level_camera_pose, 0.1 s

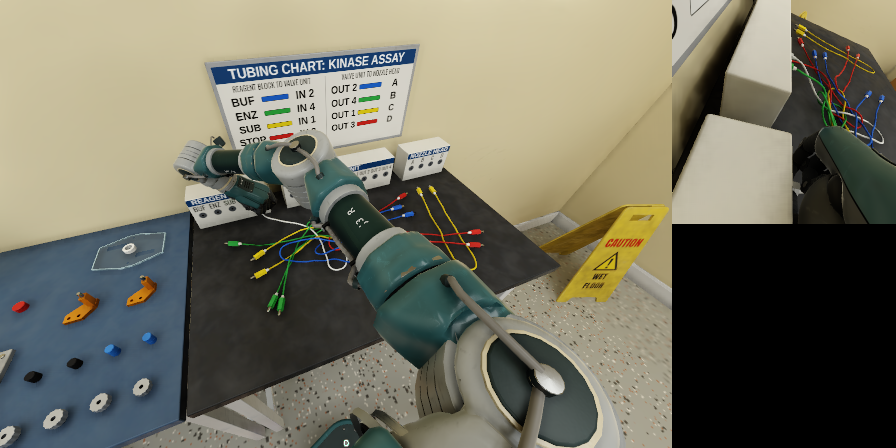R -223 498 542, -7 98 20, 100 7 3, 0, tips 11 38 105, 18 60 109, 6 46 62, -10 43 56, -22 42 51. Base. Head -41 46. Camera 538, 0 72 69, 100 0 0
R444624385493598520600507503000t500500500i500500500m500500500r500500500l500500500 B500500500 E500500

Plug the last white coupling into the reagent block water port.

R445624387493598520600507502000t510519489i505479486r500500499l501500500
